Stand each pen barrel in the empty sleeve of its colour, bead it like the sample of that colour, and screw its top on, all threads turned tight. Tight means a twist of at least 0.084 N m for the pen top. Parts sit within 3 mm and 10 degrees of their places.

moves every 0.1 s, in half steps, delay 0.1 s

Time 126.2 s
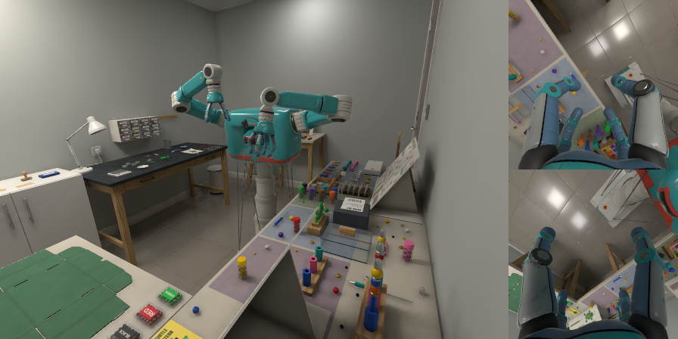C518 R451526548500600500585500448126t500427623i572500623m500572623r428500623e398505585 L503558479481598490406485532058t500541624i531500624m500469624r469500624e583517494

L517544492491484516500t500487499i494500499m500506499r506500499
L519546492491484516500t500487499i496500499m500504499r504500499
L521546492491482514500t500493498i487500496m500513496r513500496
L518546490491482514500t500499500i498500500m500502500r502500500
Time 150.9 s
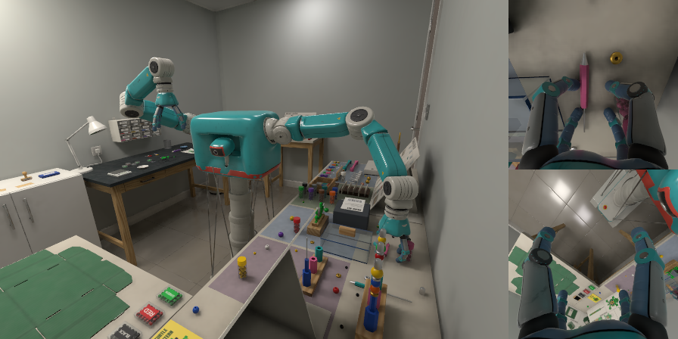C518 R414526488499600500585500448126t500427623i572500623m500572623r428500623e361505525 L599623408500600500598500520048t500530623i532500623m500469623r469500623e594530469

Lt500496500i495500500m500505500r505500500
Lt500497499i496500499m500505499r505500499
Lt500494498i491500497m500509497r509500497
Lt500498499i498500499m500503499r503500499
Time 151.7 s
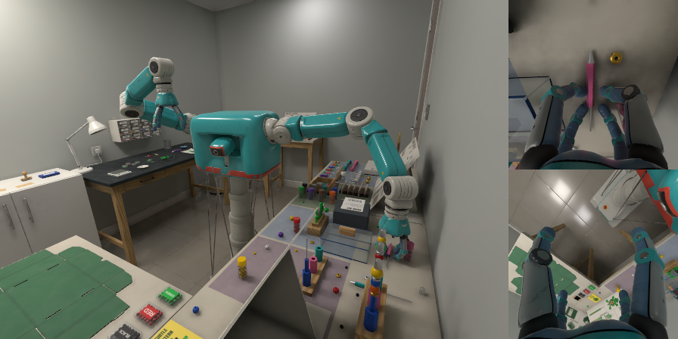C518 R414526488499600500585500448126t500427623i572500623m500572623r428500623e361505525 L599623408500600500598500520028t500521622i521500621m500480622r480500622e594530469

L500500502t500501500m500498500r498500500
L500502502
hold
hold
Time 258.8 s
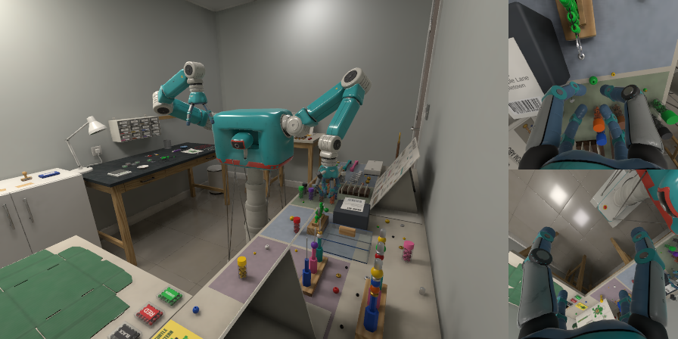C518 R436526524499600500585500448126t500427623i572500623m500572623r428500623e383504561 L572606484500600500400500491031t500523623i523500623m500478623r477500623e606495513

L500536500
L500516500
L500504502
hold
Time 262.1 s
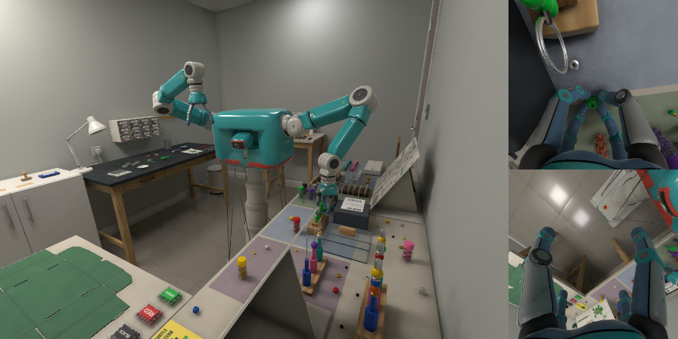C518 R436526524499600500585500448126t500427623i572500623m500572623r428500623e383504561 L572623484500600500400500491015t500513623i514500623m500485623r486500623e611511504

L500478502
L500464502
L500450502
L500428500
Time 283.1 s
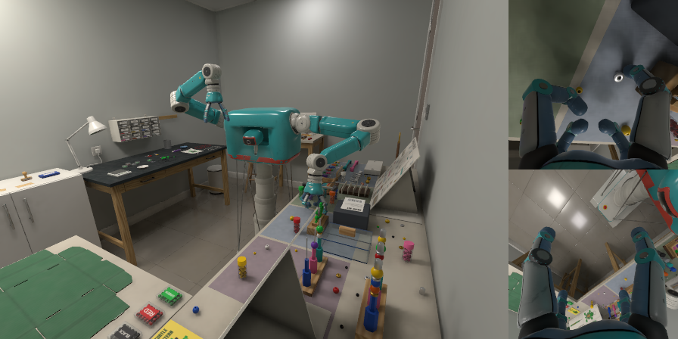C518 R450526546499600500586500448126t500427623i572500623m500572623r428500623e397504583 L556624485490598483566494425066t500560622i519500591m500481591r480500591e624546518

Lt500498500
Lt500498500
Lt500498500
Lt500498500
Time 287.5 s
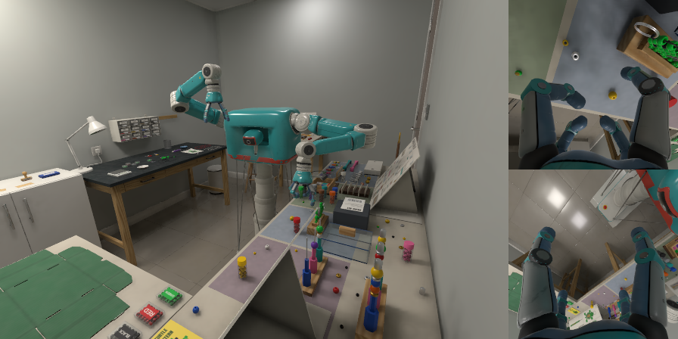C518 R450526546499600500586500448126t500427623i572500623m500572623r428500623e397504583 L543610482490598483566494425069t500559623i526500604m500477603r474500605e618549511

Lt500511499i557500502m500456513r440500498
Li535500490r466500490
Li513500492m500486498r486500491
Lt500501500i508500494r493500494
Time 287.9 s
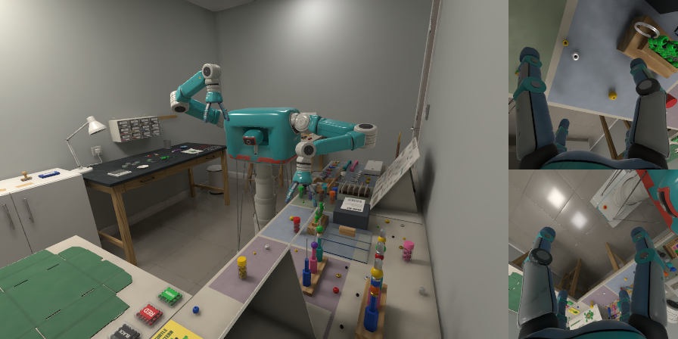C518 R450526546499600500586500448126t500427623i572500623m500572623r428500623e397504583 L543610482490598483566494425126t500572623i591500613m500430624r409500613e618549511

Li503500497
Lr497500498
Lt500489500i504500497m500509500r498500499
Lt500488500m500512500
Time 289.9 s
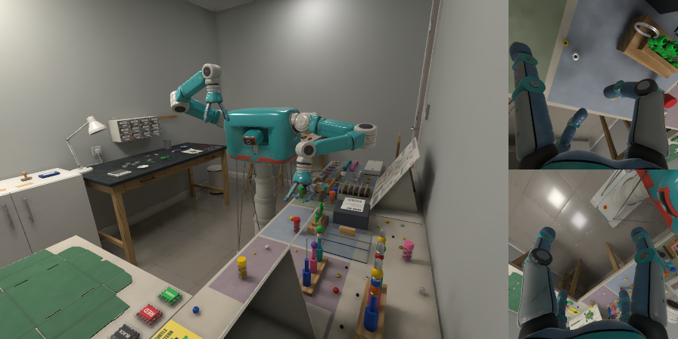C518 R450526546499600500586500448126t500427623i572500623m500572623r428500623e397504583 L543610482490598483566494425034t500527612i595500610m500480611r403500608e618549511

Lt500495500
Lt500496500
Lt500497499i501500499m500503498r501500501
Lt500497500m500501500r501500500
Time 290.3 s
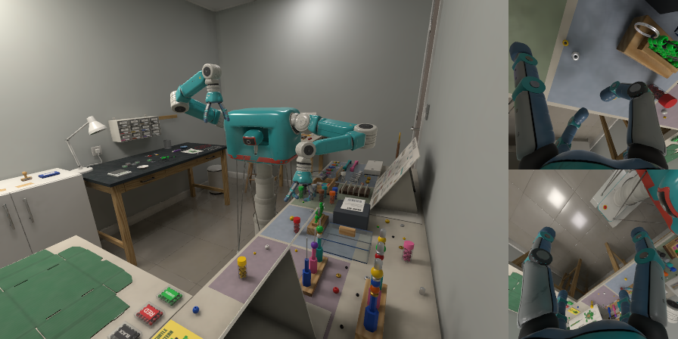C518 R450526546499600500586500448126t500427623i572500623m500572623r428500623e397504583 L543610482490598483566494425027t500522611i595500610m500481611r403500608e618549511

Lt500499499m500503499
Lt500499500i502500498m500499501
hold
Li503500497r498500498
L502498502502502500500r498500498
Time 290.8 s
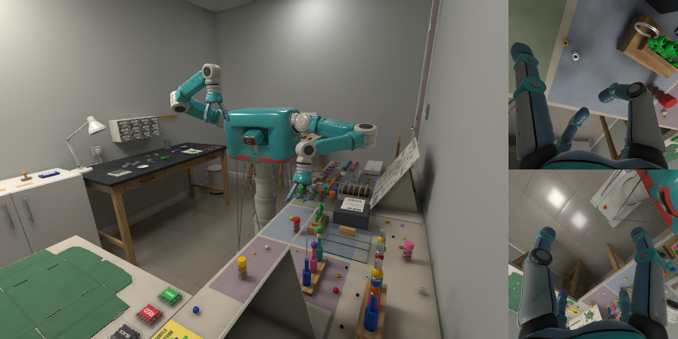C518 R450526546499600500586500448126t500427623i572500623m500572623r428500623e397504583 L543610482490598483566494425023t500519611i594500610m500482611r408500612e618549511

Lr496500496
L502498502500502500500
L504498501500504500500
L504498501502504500500
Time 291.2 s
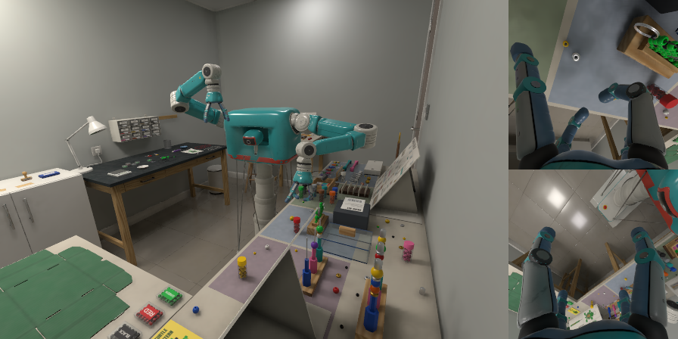C518 R450526546499600500586500448126t500427623i572500623m500572623r428500623e397504583 L544610482490598484565494424024t500519611i594500610m500482611r408500612e618549512

L505498503502504498500
L505498503502506498500
L505498503502508500500
L507500503502508500500
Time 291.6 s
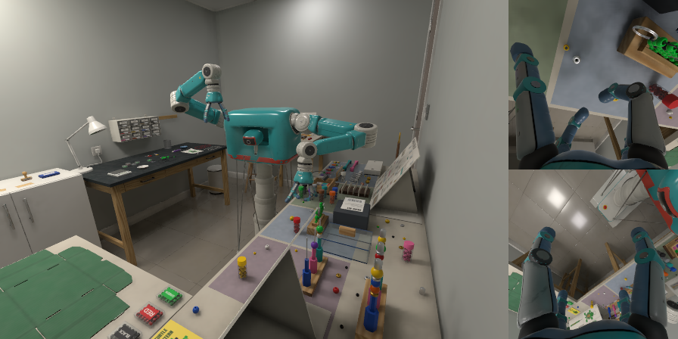C518 R450526546499600500586500448126t500427623i572500623m500572623r428500623e397504583 L545610482490598486562494422024t500519611i594500610m500482611r408500612e618548512

L509500502503508497500
L509500502503510497500
L509500504503512497500
L511500506503512495500
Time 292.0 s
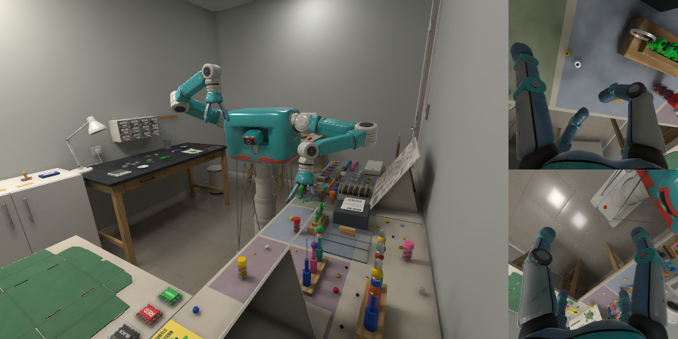C518 R450526546499600500586500448126t500427623i572500623m500572623r428500623e397504583 L546611483491599489556496417024t500519611i594500610m500482611r408500612e619547512

L511500504505514495500
L511502504505516497500
L511502504505516495500
L513502505505516495500
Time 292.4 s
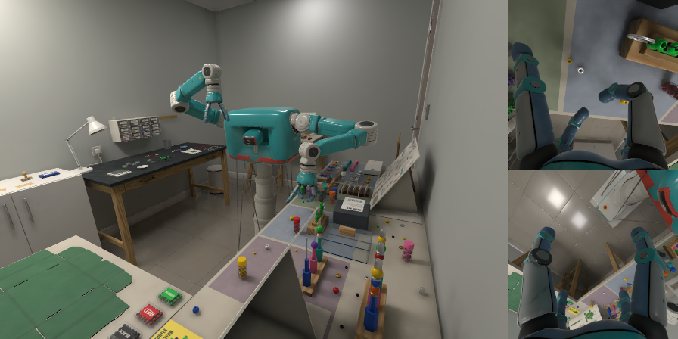C518 R450526546499600500586500448126t500427623i572500623m500572623r428500623e397504583 L549611484493600493547497412024t500519611i594500610m500482611r408500612e619546512

L513502505505518495500
L513504505505518493500
L513506503505518493500
L515510505503516495500
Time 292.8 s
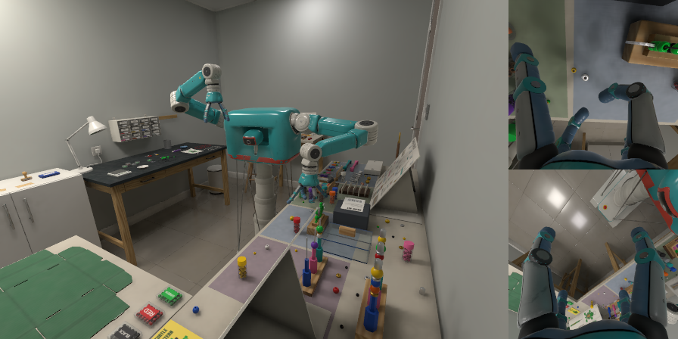C518 R450526546499600500586500448126t500427623i572500623m500572623r428500623e397504583 L552613485497600498534499406024t500519611i594500610m500482611r408500612e619546512

L518514506501512496500
L518518506502508498500
L513520505
L509516502
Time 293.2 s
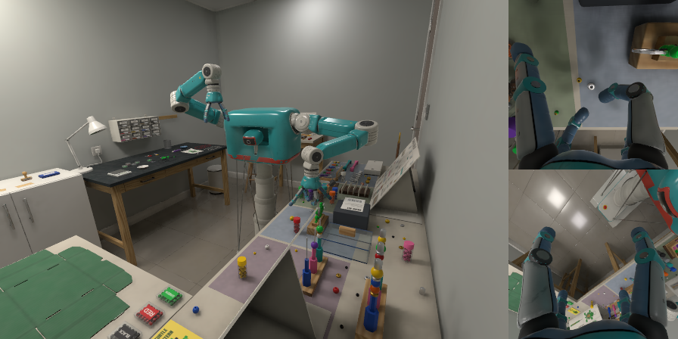C518 R450526546499600500586500448126t500427623i572500623m500572623r428500623e397504583 L555616486500600500525500403024t500519611i594500610m500482611r408500612e620546513

hold
L500500502
hold
hold
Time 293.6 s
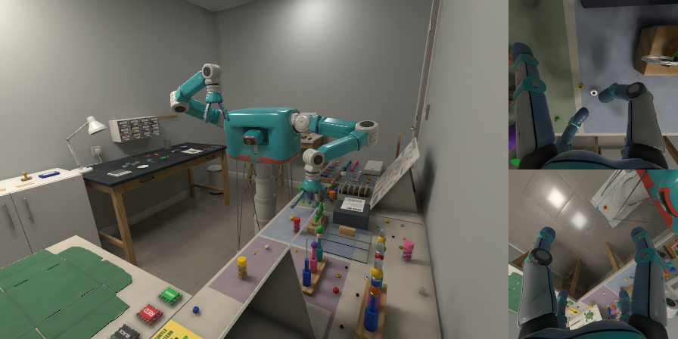C518 R450526546499600500586500448126t500427623i572500623m500572623r428500623e397504583 L556619486500600500525500403024t500519611i594500610m500482611r408500612e620547514

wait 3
L500512500
L500528500
L502530500
L502522500
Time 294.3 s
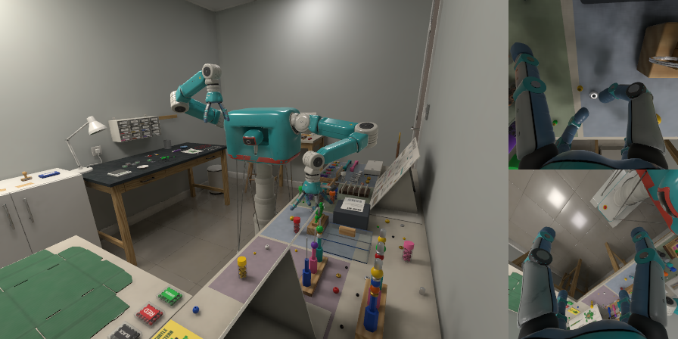C518 R450526546499600500586500448126t500427623i572500623m500572623r428500623e397504583 L556622486500600500525500403024t500519611i594500610m500482611r408500612e620549514

L500516502
L500510502
hold
L500500500
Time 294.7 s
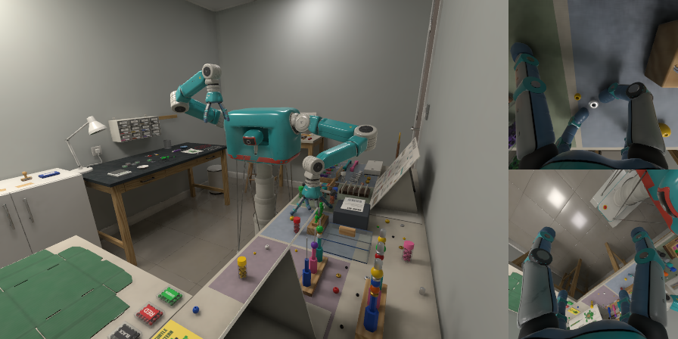C518 R450526546499600500586500448126t500427623i572500623m500572623r428500623e397504583 L556626486500600500525500403024t500519611i594500610m500482611r408500612e619552514

hold
Li502500499
Lt500496501i502500498m500504501
L502496500
L502494502t500496500m500505500
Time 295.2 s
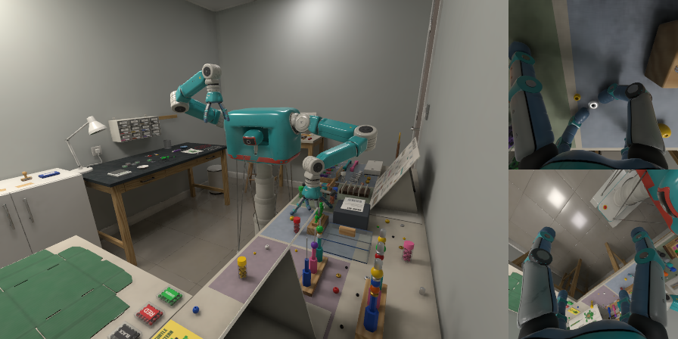C518 R450526547499600500586500448126t500427623i572500623m500572623r428500623e397504583 L556626486500600500525500403020t500517611i595500609m500483611r408500612e619552514

L500494502t500495500m500505500
Lm500505500
Lt500496500m500505500
Lt500499500m500501500
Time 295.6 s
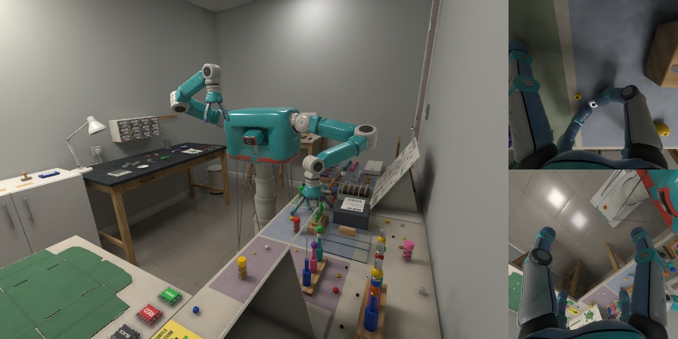C518 R450526546499600500586500448126t500427623i572500623m500572623r428500623e397504583 L556626486500600500525500403011t500512611i596500608m500488612r408500612e619551514

Lt500498498i499500501m500504497r497500497
Lt500497497i495500504m500506495r499500499
Lr501500501
Lt500496498i495500504m500506496r502500502
Li495500504m500507496r503500502
Li495500504r504500503
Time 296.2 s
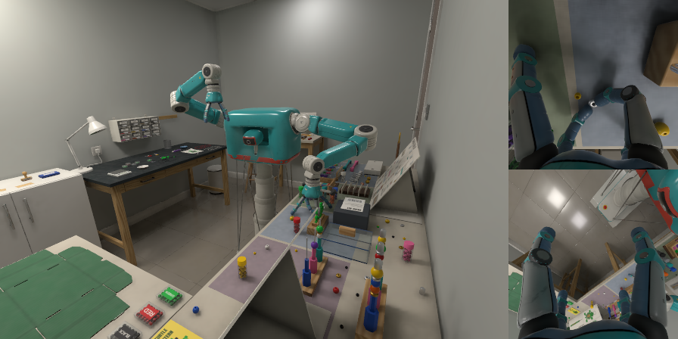C518 R450526546499600500586500448126t500427623i572500623m500572623r428500623e397504583 L556626486500600500525500403009t500511611i592500612m500489611r410500614e619551514

Li494500504r504500503
Lr505500503
Lt500495497i494500504r503500502
hold
L502498500i494500504r504500503
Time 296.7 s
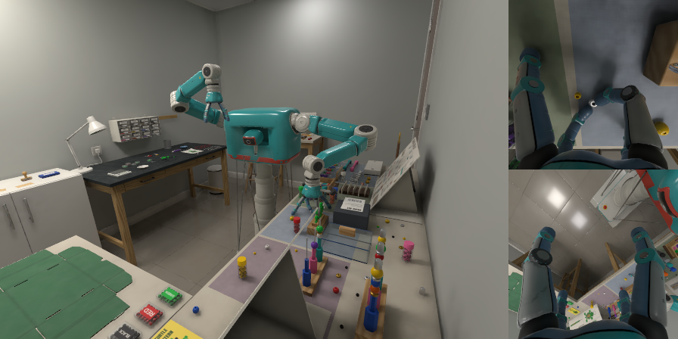C518 R450526547499600500586500448126t500427623i572500623m500572623r428500623e397504583 L556625486500600500525500403009t500511611i588500615m500489611r413500616e619551514

L500490502
L500478502r503500502
L500464500i494500503
L502450498
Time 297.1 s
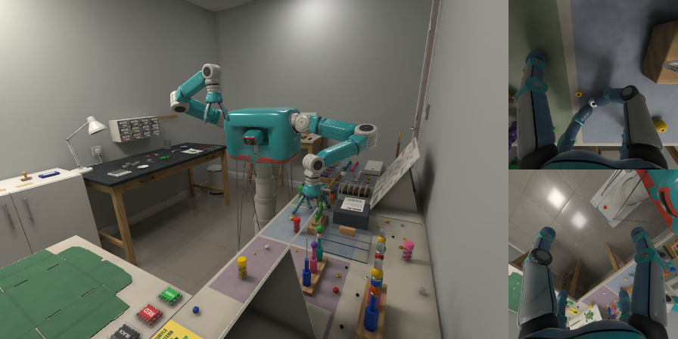C518 R450526546499600500586500448126t500427623i572500623m500572623r428500623e397504583 L556623486500600500525500403009t500511611i583500618m500489611r416500618e620550514

L503430487i495500502r498500499
L504416472i495500502
L505418448
L509428427
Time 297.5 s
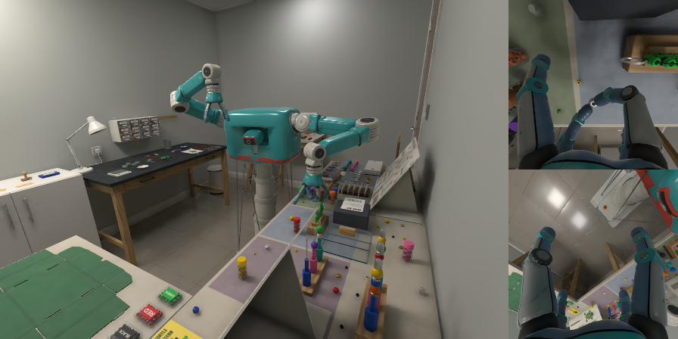C518 R450526546499600500586500448126t500427623i572500623m500572623r428500623e397504583 L556612484500600500525500403009t500511611i578500620m500489611r417500619e621541513

L510440420
L510448424
L508462441
L506474460
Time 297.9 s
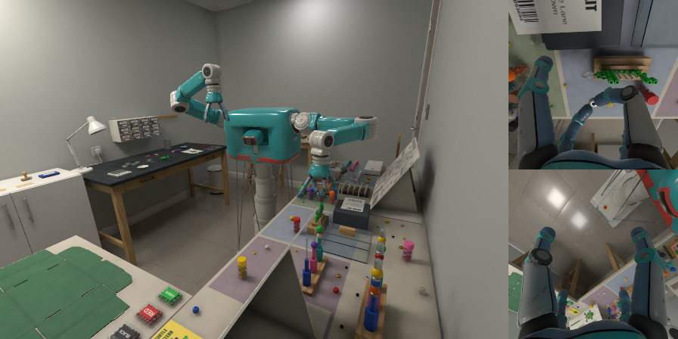C518 R450526546499600500586500448126t500427623i572500623m500572623r428500623e397504583 L559596466500600501525501403009t500511611i575500622m500489611r415500618e616540509

L504486481
hold
hold
L500498500
hold
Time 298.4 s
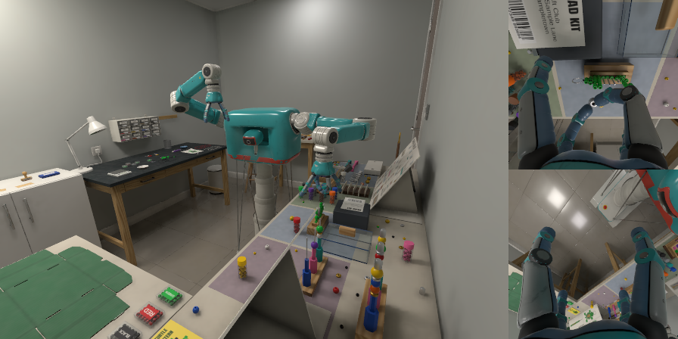C518 R450526546499600500586500448126t500427623i572500623m500572623r428500623e397504583 L559593460500600500525500403009t500511611i575500622m500489611r415500618e614540507

B501500500
B507500500
L500498502 B520500500
B533500500
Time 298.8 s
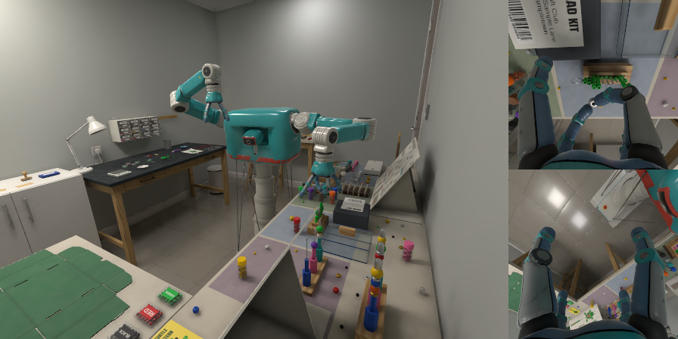C518 R450526546499600500586500448126t500427623i572500623m500572623r428500623e396504582 L559593460500600500525500403009t500511611i575500622m500489611r415500618e613541506

B543500500
B552500500
B557500500
B559500500
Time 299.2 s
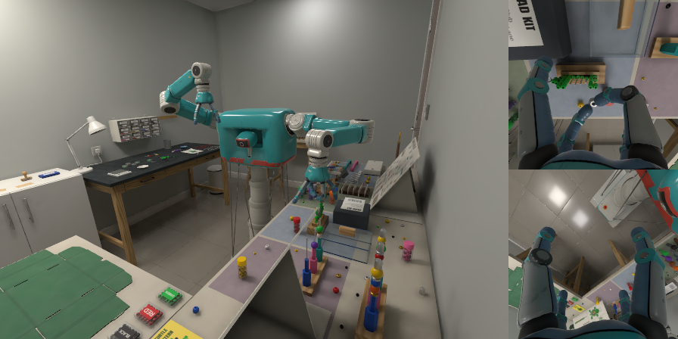C518 R440526530499600500586500448126t500427623i572500623m500572623r428500623e387504566 L549593443500600500525500403009t500511611i575500622m500489611r415500618e604540490

B557500500
B551500500
B542500500
B530500500
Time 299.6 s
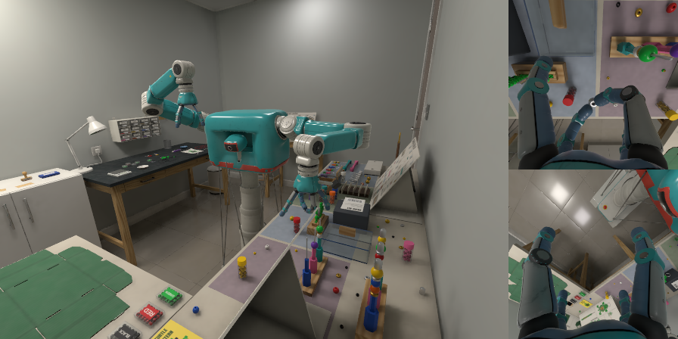C518 R427526508500600500586500448126t500427623i572500623m500572623r428500623e374504546 L536593422500600501525500403009t500511611i575500622m500489611r415500618e591540470

B516500500
hold
hold
hold
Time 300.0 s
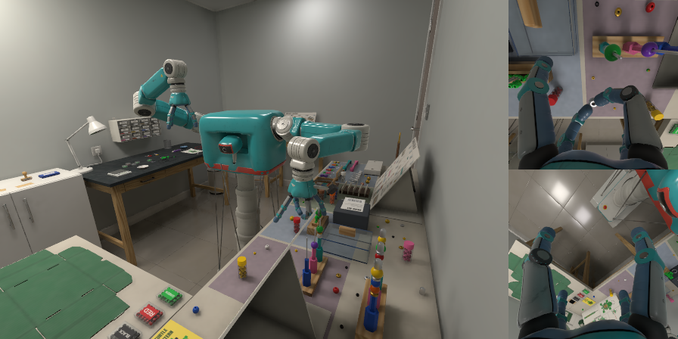C518 R423526502500600500586500448126t500427623i572500623m500572623r428500623e370504539 L532593415500600500525500403009t500511611i575500622m500489611r415500618e587540463

hold
hold
hold
hold
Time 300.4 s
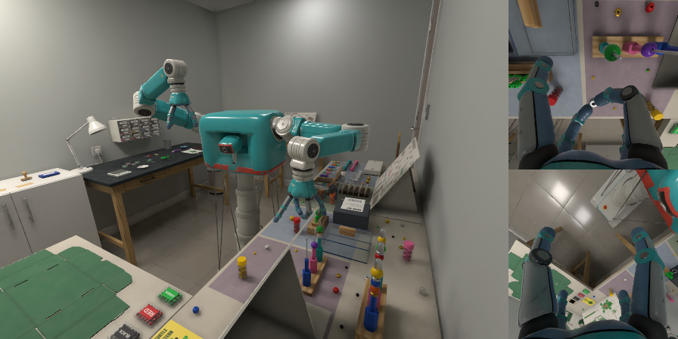C518 R423526501500600500586500448126t500427623i572500623m500572623r428500623e370504538 L532593415500600500525500403009t500511611i575500622m500489611r415500618e586540462

hold
L502496498
L504480479
L507464456
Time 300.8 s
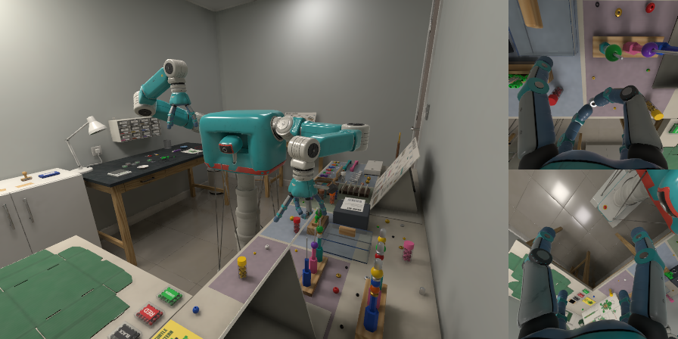C518 R423526502500600500586500448126t500427623i572500623m500572623r428500623e370504539 L532593415500600500525500403009t500511611i575500622m500489611r415500618e586540463

L509454437
L511448426
L511450426
L510462432498500500500
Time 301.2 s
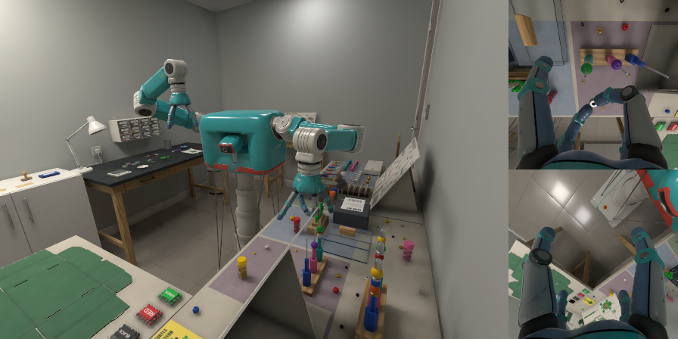C518 R423526502499600500586500448126t500427623i572500623m500572623r428500623e370504539 L534584402500600501525501403009t500511611i575500622m500489611r415500618e579540457

L508486453
L504508472
L504510489
hold
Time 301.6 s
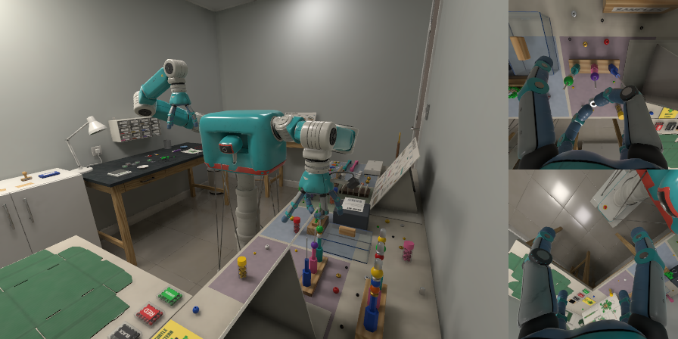C518 R423526502499600500586500448126t500427623i572500623m500572623r428500623e370504539 L536580391500600500525501403008t500511611i575500622m500489611r415500618e571540452

hold
hold
hold
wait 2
L502510500
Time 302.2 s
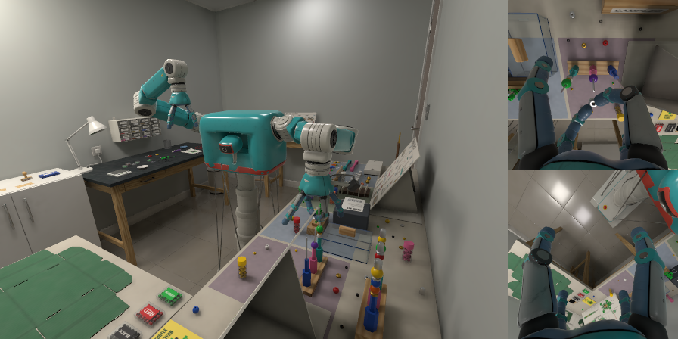C518 R423526502499600500586500448126t500427623i572500623m500572623r428500623e370504539 L536581390500600500525500403009t500511611i575500622m500489611r415500618e571540452

L502522498
L502526500
L500522500
L500516502
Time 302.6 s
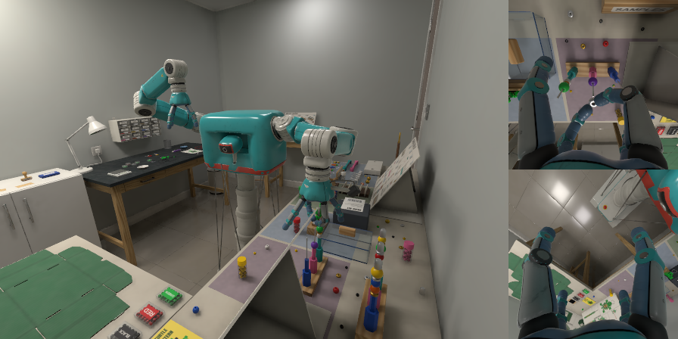C518 R423526502499600500586500448126t500427623i572500623m500572623r428500623e370504539 L536584390500600500525500403009t500511611i575500622m500489611r415500618e571542452

L500512502
L500518502
L500526502
L500530502
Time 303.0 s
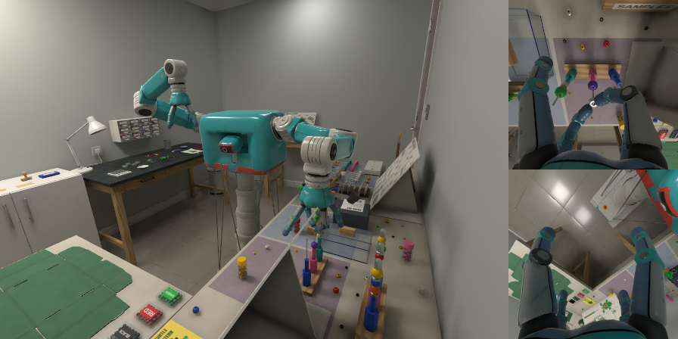C518 R423526502499600500586500448126t500427623i572500623m500572623r428500623e370504539 L536590390500600500525500403009t500511611i575500622m500489611r415500618e571544453

L500530502
L500528502
L500524502
L500512502
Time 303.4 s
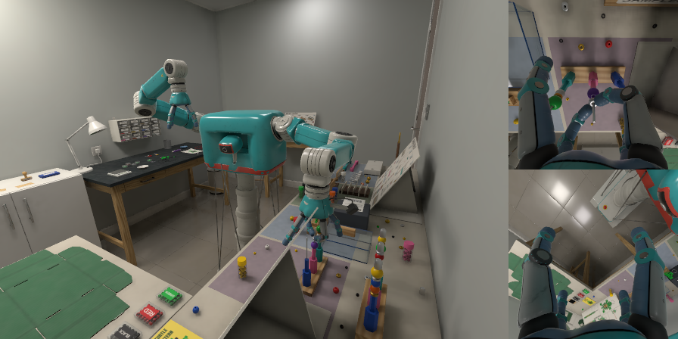C518 R423526502499600500586500448126t500427623i572500623m500572623r428500623e370504539 L536597390500600500525500403009t500511611i575500622m500489611r415500618e571547453

hold
hold
Lt500496497m500505497
Lt500499499m500502499
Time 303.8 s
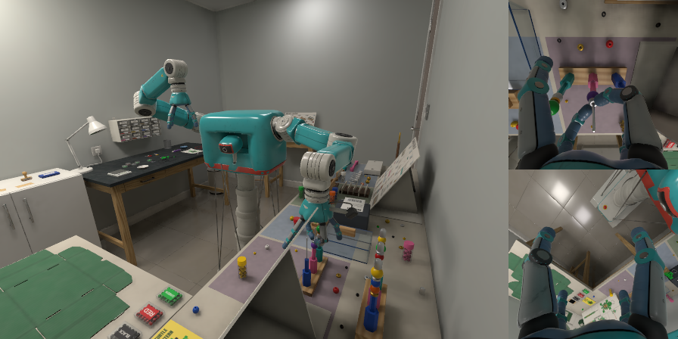C518 R423526502499600500586500448126t500427623i572500623m500572623r428500623e370504539 L536599390500600500525500403009t500511611i575500622m500489611r415500618e571548453

Lt500501500m500499500
Lt500502500m500498500
Lt500504500m500496500
Lt500507500i509500496m500492500r495500497
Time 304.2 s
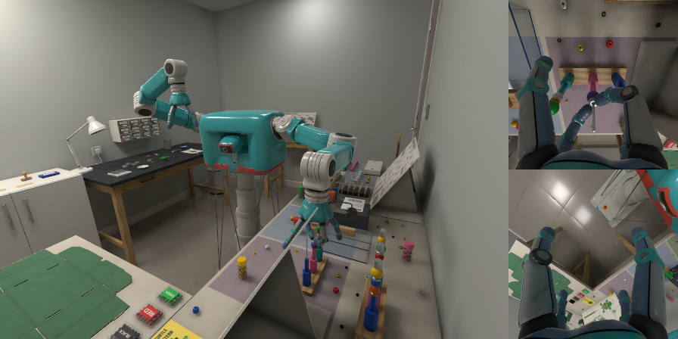C518 R423526502499600500586500448126t500427623i572500623m500572623r428500623e370504539 L536599390500600500525500403010t500512611i575500622m500489611r415500618e571548453

Li514500492r495500496
Li512500493m500496500
Li511500492r491500493
Li508500494
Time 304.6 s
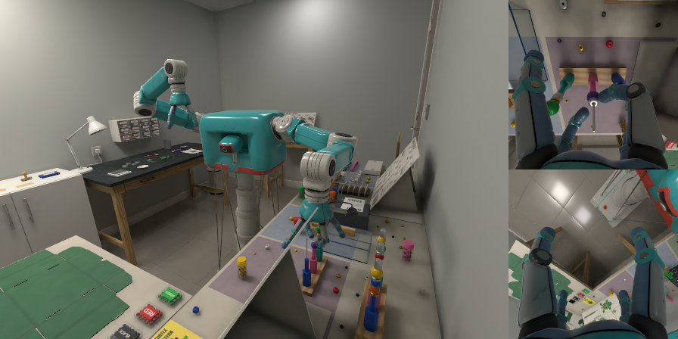C518 R423526502499600500586500448126t500427623i572500623m500572623r428500623e370504539 L536599390500600500525500403023t500518611i585500617m500482611r413500616e571548453

Li506500495
Li504500497
Lr498500498
Li502500499
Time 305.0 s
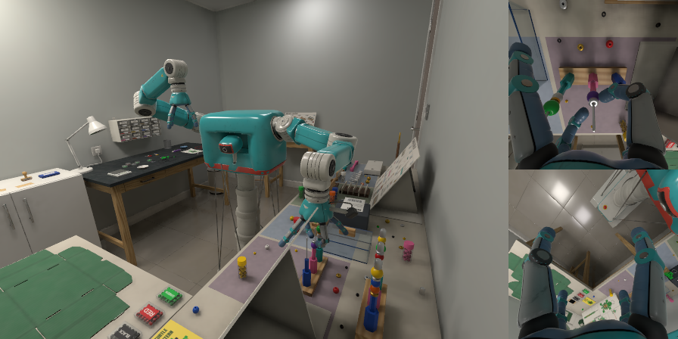C518 R423526502499600500586500448126t500427623i572500623m500572623r428500623e370504539 L536599390500600500525500403024t500519611i596500609m500482611r405500610e571548453

hold
L500492502r498500498
L500466502r497500497
L500436502
L506422501500496500500
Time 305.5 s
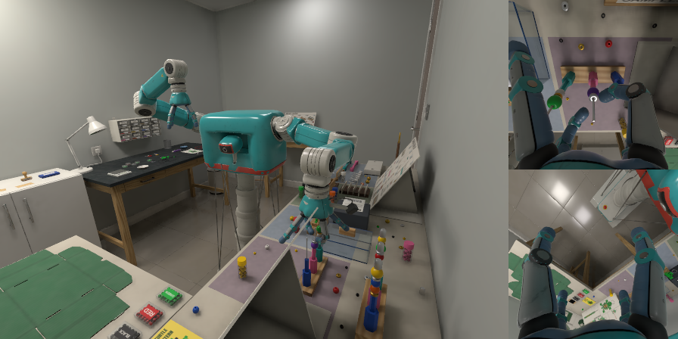C518 R423526502499600500586500448126t500427623i572500623m500572623r428500623e370504539 L536594390500600500525500403024t500519611i596500609m500482611r406500610e572546453

L515424501500486500500
L528444498500466500500
L542464495500446500500
L548474494502438500500
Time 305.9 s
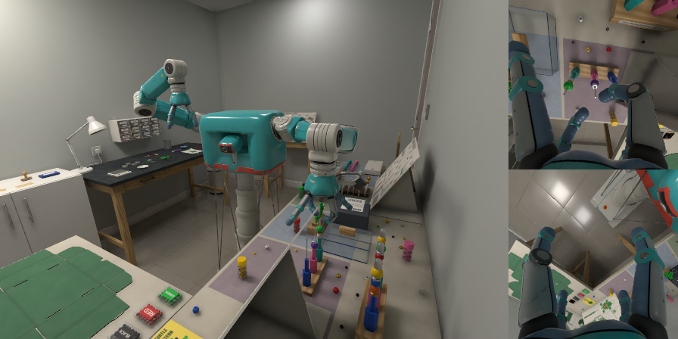C518 R423526502499600500586500448126t500427623i572500623m500572623r428500623e370504539 L540580390500600500543500410024t500519611i596500609m500482611r406500610e572540453

L548480494502436500500
L544496495500436500500
L542516495500438500500
L530534496500438500500
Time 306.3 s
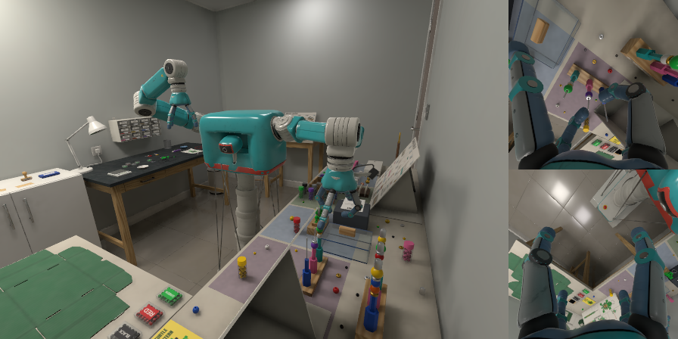C518 R423526502500600500586500448126t500427623i572500623m500572623r428500623e370504539 L550578388500600500581500441024t500519611i596500609m500482611r406500610e575538454

L512546499500436500500
L504550501500436500500
L502550500500438500500
L500550500500444500500
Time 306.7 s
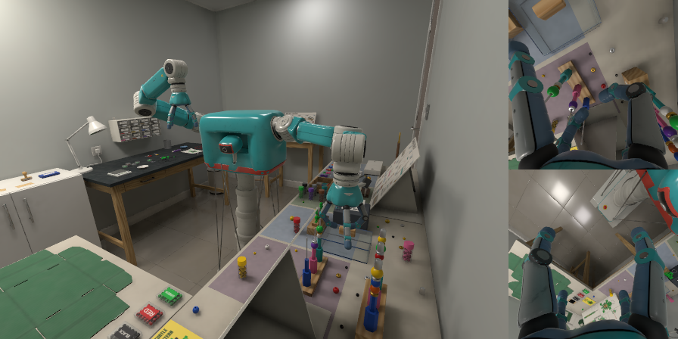C518 R423526502500600500586500448126t500427623i572500623m500572623r428500623e370504539 L553589388500600500599500485024t500519611i596500609m500482611r406500610e577541456

L500550502500454500500
L500558502500472500500
L500568502
L500572502
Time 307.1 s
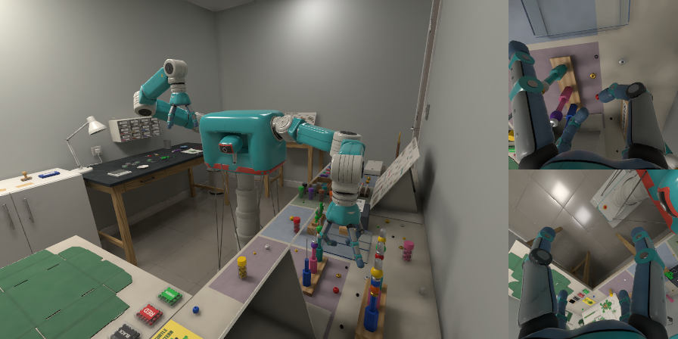C518 R423526502500600500586500448126t500427623i572500623m500572623r428500623e370504539 L553602388500600500599500514024t500519611i596500609m500482611r406500610e577547456

L500570502
L500558502
L502542500
L500522500
